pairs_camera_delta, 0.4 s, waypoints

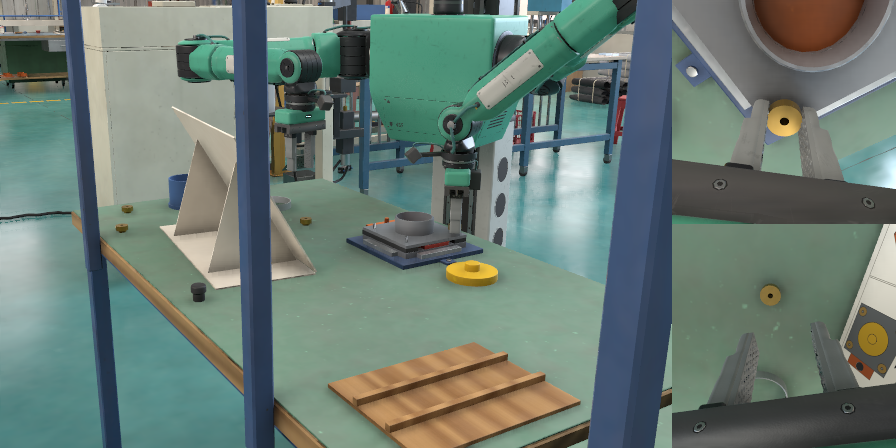R -78 -131 1669, -1 96 27, -68 19 -71, 42. L 240 2 1533, 0 96 29, 17 -29 94, 24. Base. Camera 1262, 1 -96 -28

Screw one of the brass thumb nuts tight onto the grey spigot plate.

R: position x=+0 y=+0 z=+0 | L: position x=-1 y=+0 z=+0 rotation rx=+0.6 ry=-51.4 rz=-15.6 grip=+11 | base forward=+0 left=+0 turn_left=+0.0
